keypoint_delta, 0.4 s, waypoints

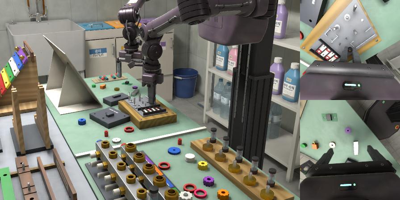R -85 533 1667, 0 100 0, 95 0 -30, 110. L 9 555 1416, 0 100 0, 34 0 94, 14. Base. Camera 613, 0 37 93, 100 0 0

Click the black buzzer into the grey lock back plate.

R500499500501500500501501500 L500502499506499515496499487 B500500500
